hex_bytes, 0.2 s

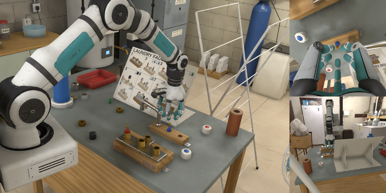R 156 648 1118, 0 100 0, 38 0 92, 36, tips 0 -26 146, 25 -8 146, 15 21 146, -15 21 146, -25 -8 146. Base. Camera 1609, 3 45 89, 100 -6 0

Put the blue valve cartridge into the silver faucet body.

7FB802808800800800C67800800800800800800800800800800800800800800800800800800
